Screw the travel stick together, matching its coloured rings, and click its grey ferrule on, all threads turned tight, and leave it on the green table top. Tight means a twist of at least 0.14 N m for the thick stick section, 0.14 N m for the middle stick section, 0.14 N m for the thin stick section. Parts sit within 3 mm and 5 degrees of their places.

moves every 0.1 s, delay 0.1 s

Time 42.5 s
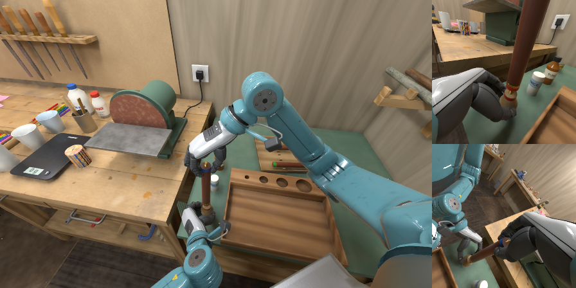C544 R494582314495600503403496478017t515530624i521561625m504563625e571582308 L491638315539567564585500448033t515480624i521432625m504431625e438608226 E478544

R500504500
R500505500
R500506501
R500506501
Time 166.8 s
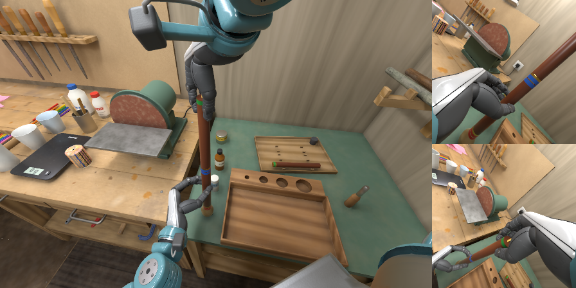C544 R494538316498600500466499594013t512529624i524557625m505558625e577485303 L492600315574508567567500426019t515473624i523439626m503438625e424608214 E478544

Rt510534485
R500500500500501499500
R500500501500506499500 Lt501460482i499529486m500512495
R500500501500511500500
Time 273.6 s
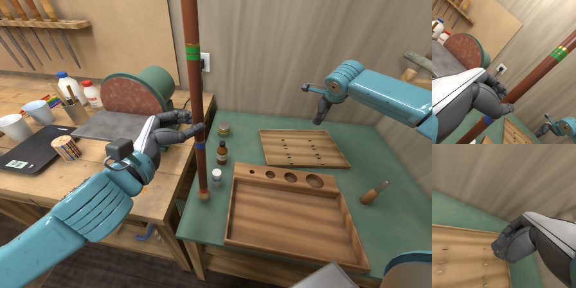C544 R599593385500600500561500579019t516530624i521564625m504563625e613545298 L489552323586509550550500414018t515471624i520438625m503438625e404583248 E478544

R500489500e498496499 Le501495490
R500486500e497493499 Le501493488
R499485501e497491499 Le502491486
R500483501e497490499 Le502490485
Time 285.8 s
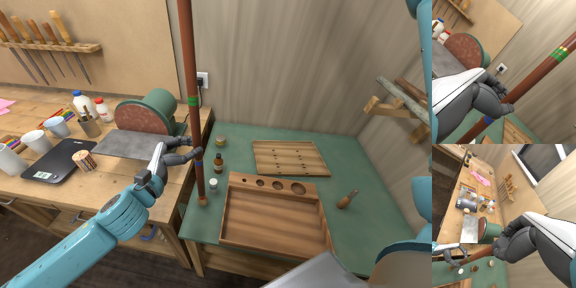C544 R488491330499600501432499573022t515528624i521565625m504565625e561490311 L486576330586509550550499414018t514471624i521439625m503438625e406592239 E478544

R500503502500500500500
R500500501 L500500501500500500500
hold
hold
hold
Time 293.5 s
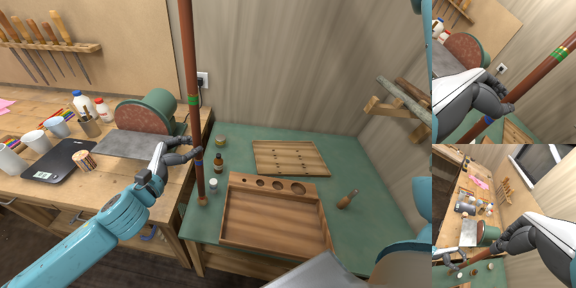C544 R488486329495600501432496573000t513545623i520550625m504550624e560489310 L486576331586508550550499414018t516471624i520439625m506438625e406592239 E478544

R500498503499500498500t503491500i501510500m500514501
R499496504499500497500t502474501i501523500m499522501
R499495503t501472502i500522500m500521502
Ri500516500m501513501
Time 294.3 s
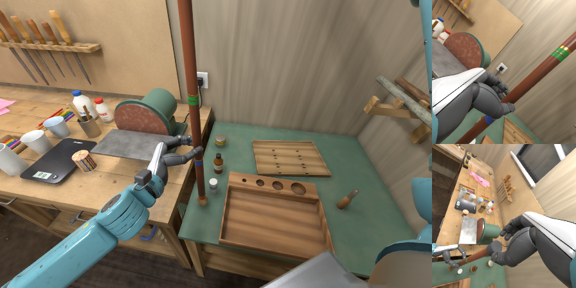C544 R488484331499600500432500573043t515517624i522576625m504576625e557487308 L486577331586509550550499414018t517471624i525439625m505438625e406592239 E478544

hold
hold
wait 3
R500502500
R500505500 Li494524488
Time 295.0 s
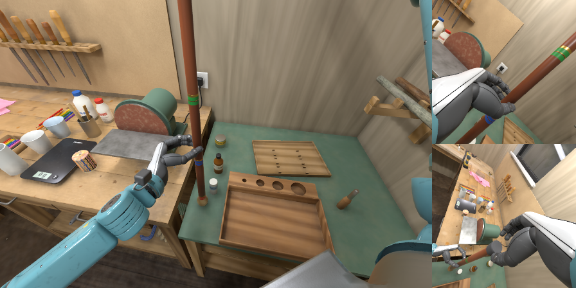C544 R488484331499600500432500573044t515517624i522576625m504576625e557487308 L486577331586509550550499414018t517472624i526440625m504438625e406592239 E478544

R500506500
R500506500
R500506500
R500506500 Li501524489
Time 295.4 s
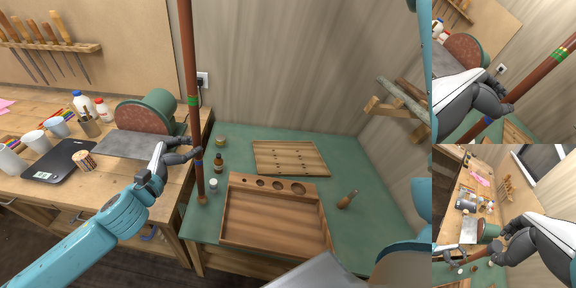C544 R488487331499600500432500573044t515517624i522576625m504576625e558488310 L486576331586508550550500414018t514471624i518439625m504438625e406592239 E478544

R500506501
R500506501
R500506500
R500506500
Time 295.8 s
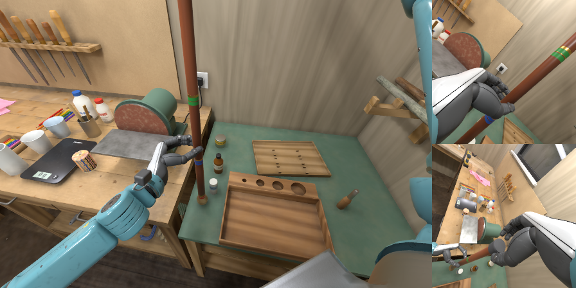C544 R488490331499600500432500573044t515517624i522576625m504576625e559490311 L486577331586508550550499414018t516471624i524439625m504438625e406592239 E478544

R499505500
R499503500
R500502500
Lt504461481i496525488
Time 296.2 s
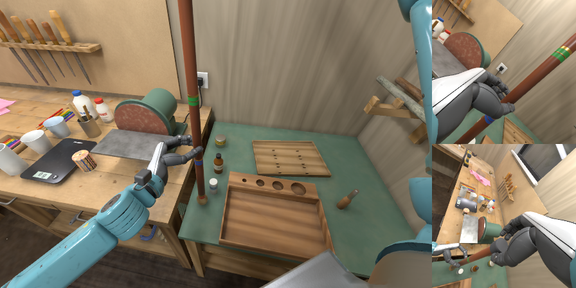C544 R488491331499600500432500573044t515517624i522576625m504576625e560491311 L486577331586509550550499414018t516471624i524439625m504438625e406592239 E478544

hold
hold
Li500524489
hold
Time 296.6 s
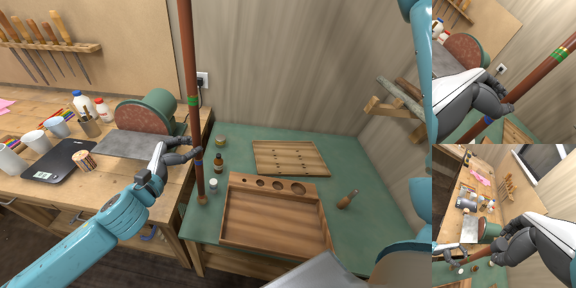C544 R488491331499600500432500573044t515517624i522576625m504576625e560491311 L486576331586508550550500414018t515471624i521439625m504438625e406592239 E478544

hold
R499499499t500502500i499499500m500499500 Li494525488
R499498498500501501500t500506500i499495500m500495500
R499498498i500495500
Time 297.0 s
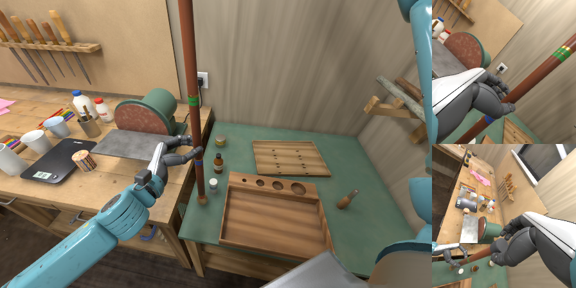C544 R488491330499600500432499574040t515519624i521574625m504574625e560491311 L486576331586508550550499414018t516471624i522439625m504438625e406592239 E478544

Rt500505500i500495500m500495500
Rt500504500i500495500m500495500 Lt505461482i499524489m501513495
Rt500504500i500495500m500495500
R500501500t500504500i500495500m500495500
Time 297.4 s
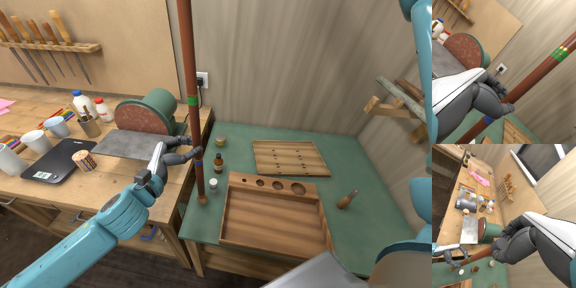C544 R488491330499600500432499574028t515524624i521568625m505568625e560490311 L486576331586508550550500414018t515471624i518439625m504438625e406592239 E478544

Rt500499500i500495500m500495500
Rt500501500i500499500m500499500
Rt501509498i500496499m500498499
Rt502519495i500492497m500497498
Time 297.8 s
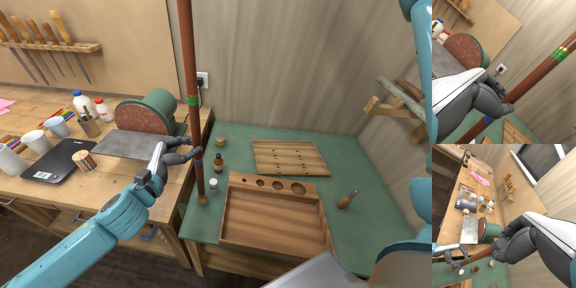C544 R488491330499600500432499574026t515525625i521565625m504565626e560491311 L486576331586508550550500414018t515471624i518439625m505438625e406592239 E478544

Rt502523493i499488496m500494497
Rt502521494i499488496
Ri499487496m500493498
R500499500
R500498500
R500498500500499500500
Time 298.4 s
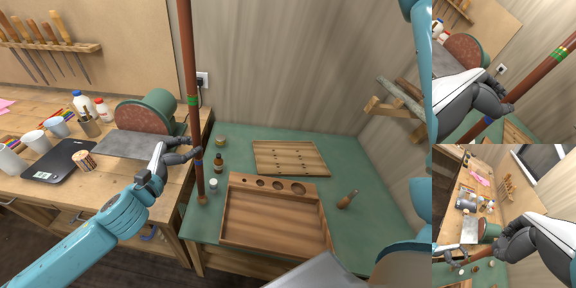C544 R488491330499600500432499574023t515527624i521564625m504565625e560491311 L486576331586508550550500414018t515471624i518439625m505438625e406592239 E478544

R500497500
hold
R500497500
hold
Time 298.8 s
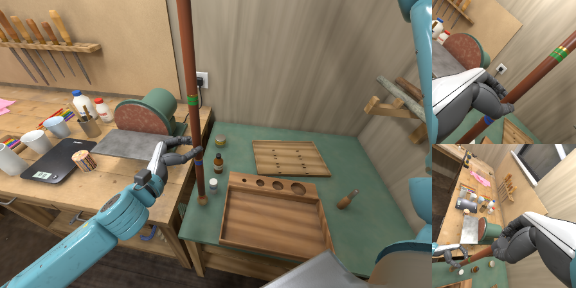C544 R488491330499600500432499573023t515527624i521565625m504565625e560491311 L486576331586508550550500414018t515471624i518439625m505438625e406592239 E478544

hold
hold
hold
L500500500500500500500
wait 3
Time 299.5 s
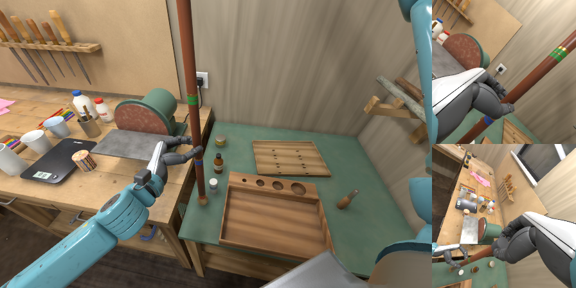C544 R488490330498600500432499573023t515527624i521565625m504565625e560490311 L486576331586508550550500413018t515471624i517439625m505438625e406592239 E478544

L500500500500500500500
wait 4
L500502500499500500500t502479493i502513495m500507497
R500500499 L500504500498499500500t501500500i500501500m500501500
R500501499 Lt500501500i499499500m500499500
R500500500 Lt500501500i499498500m500498500
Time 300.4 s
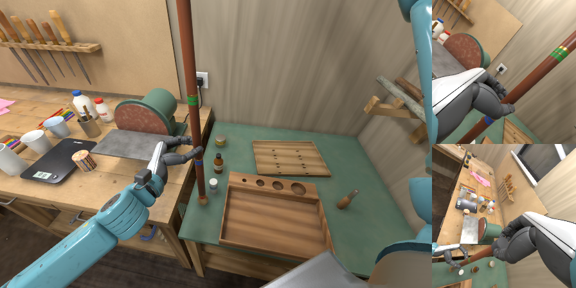C544 R488491330498600500432499573023t515527624i521565625m504565625e560491311 L486576331586509550551499414021t516474625i518438625m504438625e406592239 E478544

Lt499501500i499498500m500498500
Li500498500m500497500
L501499501t499505499i501493500m500494500
L502497501t500504500i502494500
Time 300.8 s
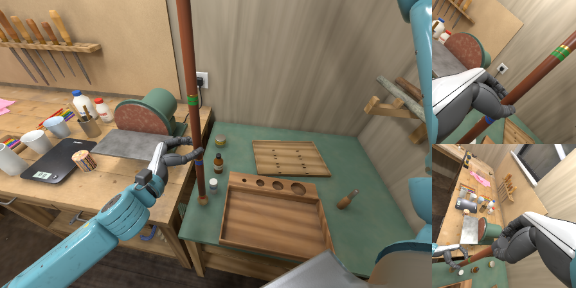C544 R488491330498600500432499573023t515527624i521565625m504565625e560491311 L486577331586509550551499414025t515475625i517435625m504434625e406592239 E478544

L502497501t500502500m500496500
Li502498500
Lt500499500i502499500
hold
hold
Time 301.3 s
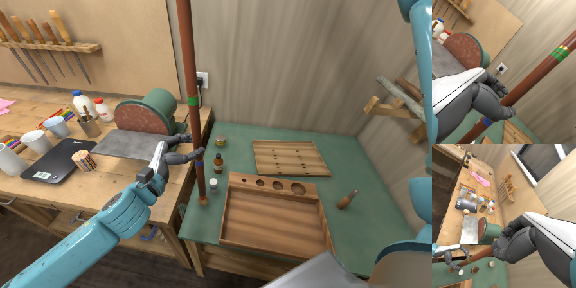C544 R488491330498600500432499573022t515527624i521565625m504565625e560491311 L487576331586509550551499414033t515478624i521429625m504429625e406592240 E478544

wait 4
L501499499501501500500t500495500i500504500m500505500
hold
L500499500501500499500t500495500i500504500m500505500
Lt500501500i500504500m500505500
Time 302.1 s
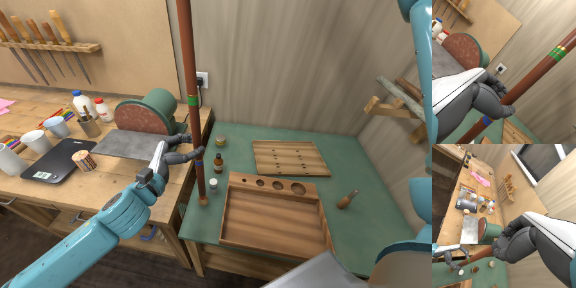C544 R488491330498600500432499573022t515527624i521565625m504565625e560491311 L487576331586508550550500413025t515473624i521433625m504434625e407592239 E478544

Li500504500m500505500
Li500504500m500505500
Rt501520494m501492497 Li500504500m500506500
Li500504501m500501500
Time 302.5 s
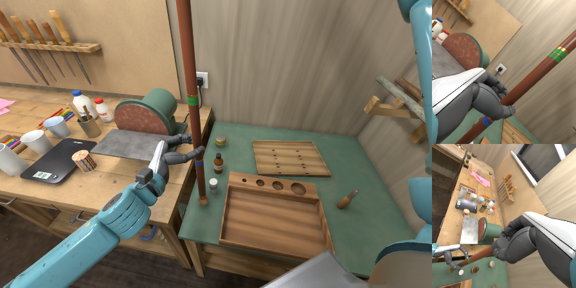C544 R488491330498600500432499573022t515527624i521565625m504565625e560491311 L487575331586508550550500414023t515476625i521438625m504439626e407593239 E478544

Li500504500
Li500506500
Lt500496499i500502499m500502499
Lt502481495i500510496m500507497
Lt503467489i499519491m500511495
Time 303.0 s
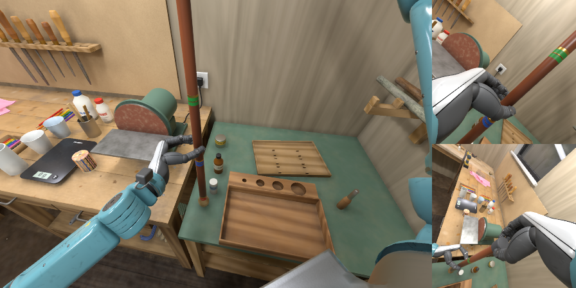C544 R488491330498600500432499573022t515527624i521565625m504565625e560491311 L487575331586508550550500414021t515476624i521441626m504440625e407593239 E478544

Lt505459482i498526487m501514493
hold
Li498526487
Lm499514494
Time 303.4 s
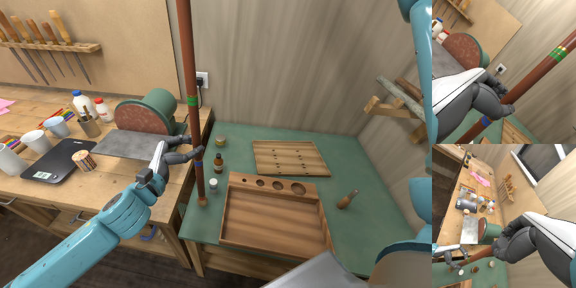C544 R488491330498600500432499573022t515527624i521565625m504565625e560491311 L487576331586508550550500414016t515473624i522442625m506441625e407593239 E478544

Rt500515496i499490497m500494498
Rt500505499i500497499m500498499
Rt500499500i500501500m500501500
Rt500499500i500501500
Rt500499500i500502500m500502500
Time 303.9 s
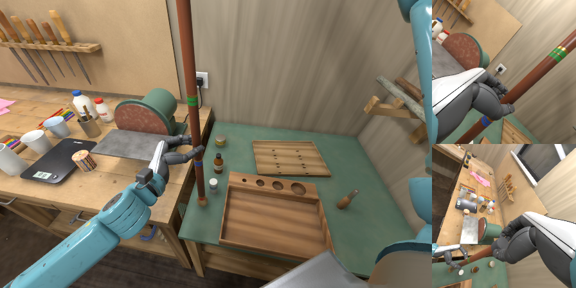C544 R488491330498600500432499573027t515525624i521567625m504567625e560491311 L487575331586508550550500414016t515473624i522442625m503441625e407593239 E478544

Rt500498500i500502500m500502500
Rt500495500i500506500m500507500 Lm502515493
Rt500490500i500511500m500511500
Ri500510500m500510500
hold
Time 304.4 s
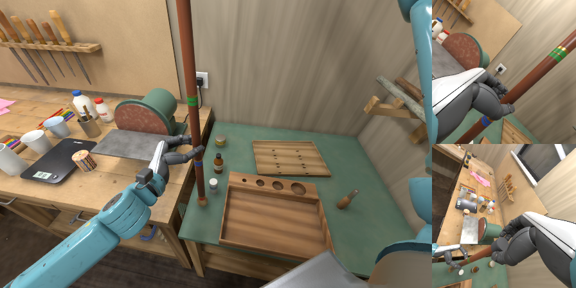C544 R488491330498600500432499573046t515517624i521577625m504577626e560491311 L487576331586508550550500414016t515473624i522442625m504441625e407593239 E478544

hold
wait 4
R500497500
R500493499
R500488497
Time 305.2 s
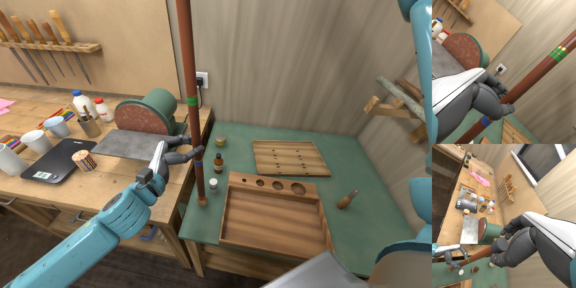C544 R488490330499600500432499573049t515515624i521579625m504579626e559490311 L487575331586508550550500414016t515473624i522442625m504441625e407593239 E478544

R500485493
R499482484e497483486
R497481474e499478481
R496481461501500500500e500476477
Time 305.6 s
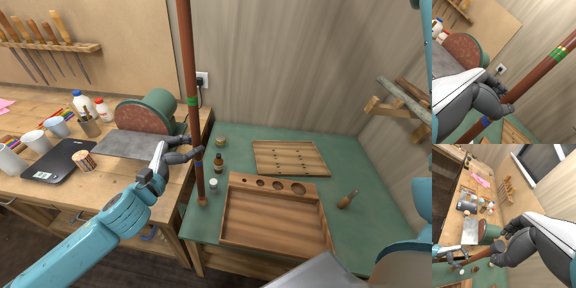C544 R488484327499600500432499573049t515515624i521579625m504579626e558486307 L487575331586508550550500414016t515473624i522442625m504441625e407593239 E478544

R495483451e499478477
R495485445e495480477 L500498500
R495487444e493483479 L500496500
R495496450e495487484 L500489499
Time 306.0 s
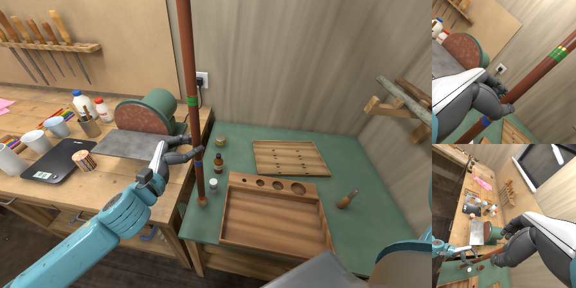C544 R485476304499600501432498573049t515515624i521579625m504579626e556475296 L487575331586508550550500414016t515473624i522442625m504441625e407592239 E478544

R496505459 L500482499
R498514472 L500474500
R499519483 L500467501e492482518
R499518493 L500462501
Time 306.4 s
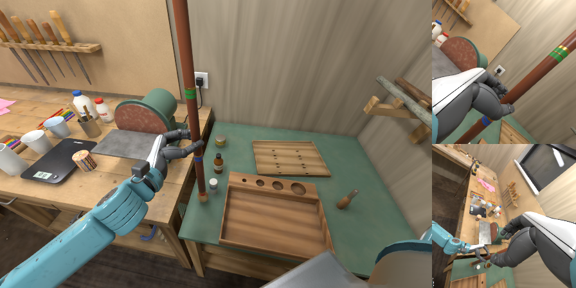C544 R484479289499600501432498573049t515515624i521579625m504579626e557474294 L487567331586508550550500414016t514473624i522442625m504441625e405587244 E478544

R500514498 L500461500
R500508500 L501459499
L500460500e495475520
L500464500m501516492
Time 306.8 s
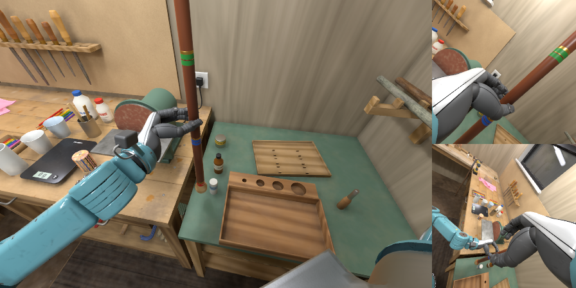C544 R484484288498600501432498573049t515515624i521579625m504579626e558475295 L487550331586508550550500413016t514473624i522443625m504441625e403578253 E478544

L500470500
L500478499
L500486500
L500493500
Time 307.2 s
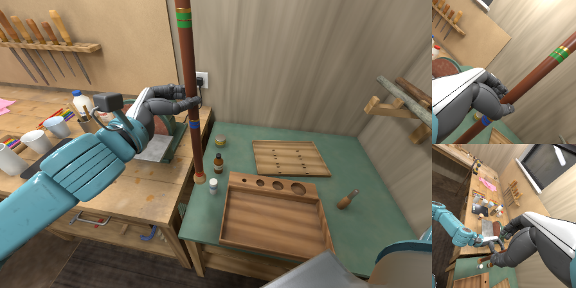C544 R484484288498600501432498573049t515515624i521579625m504579626e558475295 L487539331586508550550500414016t514473624i522443625m504441625e403572257 E478544

hold
hold
hold
hold
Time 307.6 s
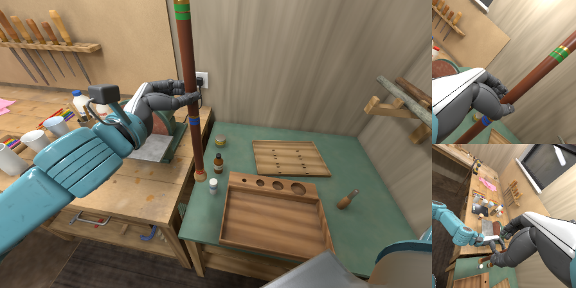C544 R484484288499600501432499573049t515515624i521579625m504579626e558475295 L487538331586508550550500414016t514473624i522443625m504441625e403572258 E478544

hold
hold
B500499498
B502497486
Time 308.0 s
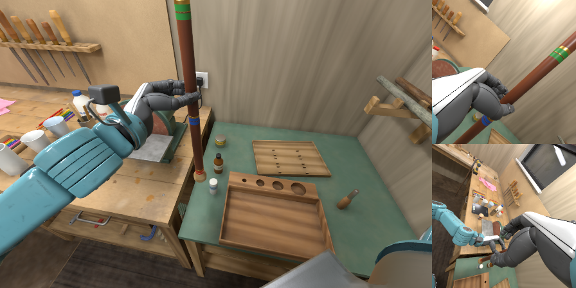C544 R484484288499600501432499573049t515515624i521579625m504579626e558475295 L487538331586508550550500414016t514473624i522443625m504441625e403572258 E478544

B504493469
B505488453
B506485444
B506486443
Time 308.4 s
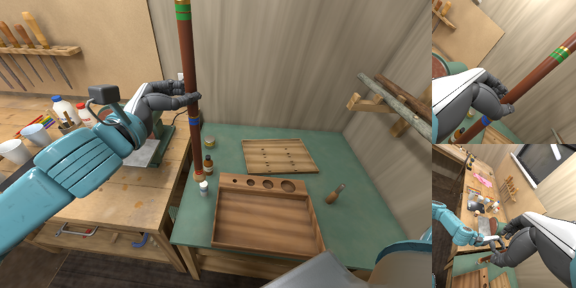C544 R484484288499600501432499573049t515515624i521579625m504579626e558475296 L487538331586507550550500414016t514473624i522443625m504441625e403572258 E478544

B505488451
B503491465
B501496484
B500500497
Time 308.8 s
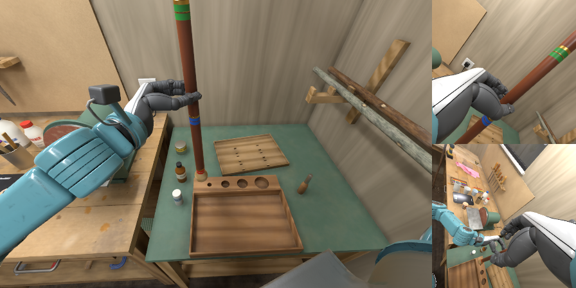C544 R484484288498600501432498573049t515515624i521579625m504579626e558475295 L487538331586508550550500414016t514473624i522443625m504441625e403572257 E478544

B500500500
B501499497
Lt507461483m501516491 B501499494
B501498493
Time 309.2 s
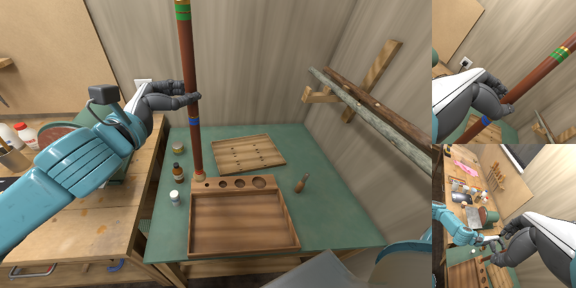C544 R484484288499600501432499573049t515515624i521579625m504579626e558475295 L487538331586507550550500414016t514473624i522443625m504441625e403572258 E478544

B501498492
B501498490
B501497488
B501497487
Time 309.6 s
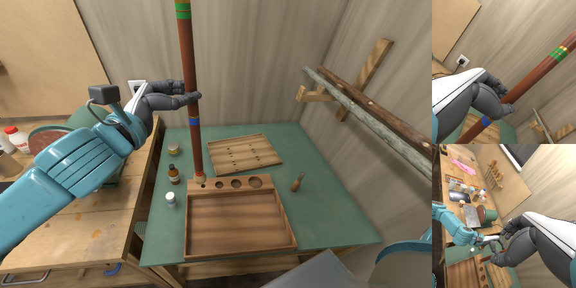C544 R484484288499600501432499573049t515515624i521579625m504579626e559475295 L487538331586507550550500414016t516473624i522443625m505442625e403572258 E478544

B502497487
B502496486
B502496485
B502496484
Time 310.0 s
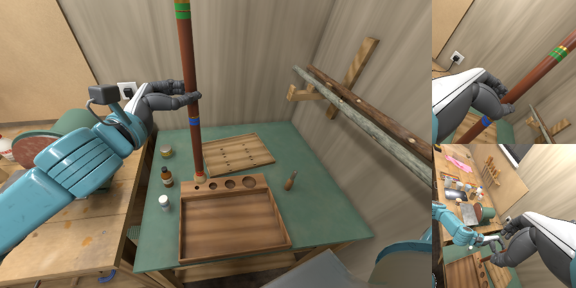C544 R484484288499600501432499573049t515515624i521579625m504579626e558475296 L487538331586507550550500414016t516473624i522443625m505442625e403572258 E478544

B502496484
B502496483
B502496483
B501496483
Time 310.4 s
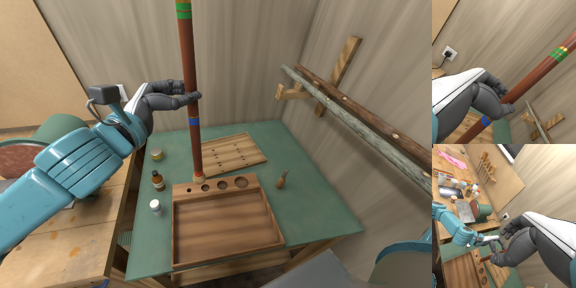C544 R484484288499600501432499573049t515515624i521579625m504579626e559475295 L487538331586508550550500414016t516473624i522443625m505442625e403572258 E478544

B501496483
B502496483
B502496484
B502496485
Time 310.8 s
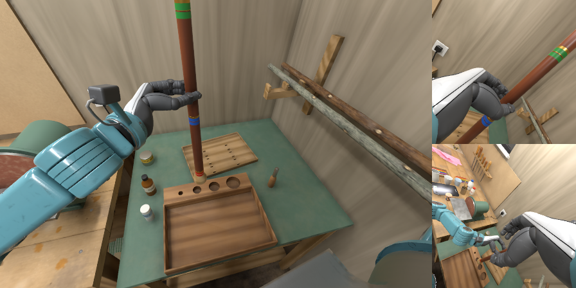C544 R484484288498600501432498573049t515515624i521579625m504579626e558475295 L487538331586508550550500414016t516473624i522443625m505442625e403572258 E478544

B502496486
B502497486
B501497487
B501497488
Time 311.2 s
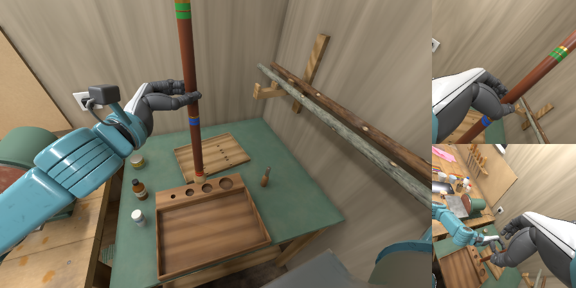C544 R484484288498600501432498573049t515515624i521579625m504579626e558475295 L487538331586508550550500414016t516473624i522443625m505442625e403572258 E478544

B501497490
B501498491
B501499493
B501499494
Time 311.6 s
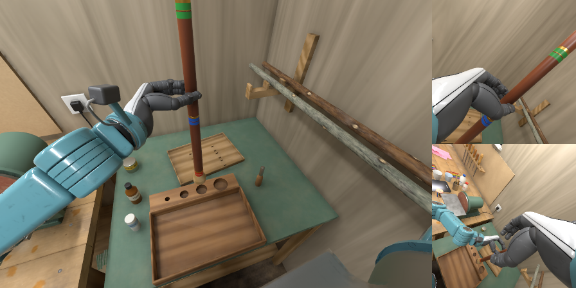C544 R484484288498600501432498573049t515515624i521579625m504579626e558475295 L487538331586508550550500414016t516473624i522443625m505442625e403572257 E478544

B501499496
B500499498
hold
B500500499
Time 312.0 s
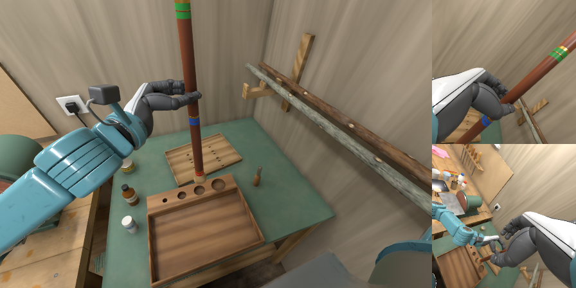C544 R484484288499600501432499573049t515515624i521579625m504579626e558475295 L487538331586508550550500414016t516473624i522443625m505442625e403572257 E478544

hold
B500500499
B500499498
B500499497
